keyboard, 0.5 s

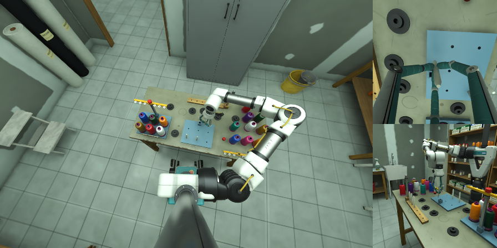R 147 940 376, 0 100 1, -63 1 -78, 6, tips 0 -8 199, 9 6 199, -9 5 199. Base. Camera 1036, 0 93 36, 100 0 0

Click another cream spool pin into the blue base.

> d3 r2 s98 x6
